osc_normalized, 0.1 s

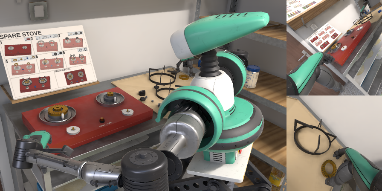R 392 -758 43, 1 -1 -100, 98 -22 2, 76, tips 15 1 125, 23 92 125, 6 92 125, -10 40 66, -21 39 60. L 478 382 120, 23 -32 -92, -52 76 -39, 90, tips 15 6 125, 21 -99 126, 4 -99 125, -12 -100 122, -28 -99 104. Base. Camera -115 938 729, 38 -81 -44, -89 -44 5

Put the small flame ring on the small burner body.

[0.000, 0.000, -0.038, 0.000, 0.000, 0.000, -0.57, 0.000, 0.000, 0.000, 0.000, 0.000, 0.000, 0.000, 0.000, 0.000, 0.000, 0.000, 0.000, 0.000, 0.000, 0.000, 0.000, 0.000, 0.000, 0.000, 0.000, 0.000, -0.87, 0.000, 0.000, 0.000, 0.000, 0.000, 0.000, 0.000, 0.000, 0.000, 0.000, 0.000, 0.000, 0.000, 0.000, 0.000, 0.000, 0.000, 0.000]
